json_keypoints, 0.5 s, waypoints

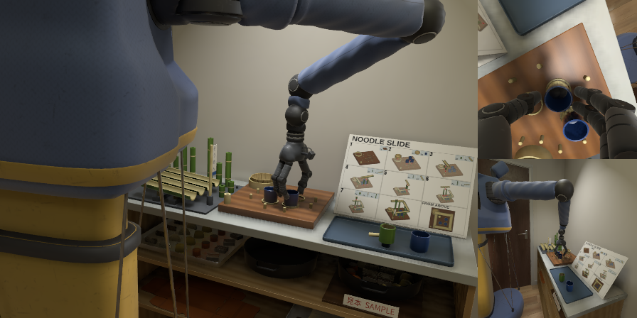R 642 -371 886, 0 -1 -100, -76 65 0, 58, tips 0 -41 177, 15 40 178, -15 39 178. Base. Camera -751 -500 1341, 94 22 -24, 23 -97 3
{"arm": {"points": [642.0, -369.8, 1005.6, 671.1, -396.0, 885.6, 612.0, -345.4, 885.5], "thumb": [0.0, -40.7, 176.6], "index": [15.2, 39.8, 178.1], "middle": [-15.2, 39.4, 177.9]}, "base": [0.0, 0.0, 0.000]}

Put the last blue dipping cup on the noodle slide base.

{"arm": {"points": [613.3, -432.8, 1055.3, 642.4, -460.1, 935.1, 583.0, -405.6, 935.4], "thumb": [0.0, -42.7, 176.6], "index": [15.2, 40.5, 178.1], "middle": [-15.2, 40.1, 177.9]}, "base": [0.0, -0.1, -0.001]}
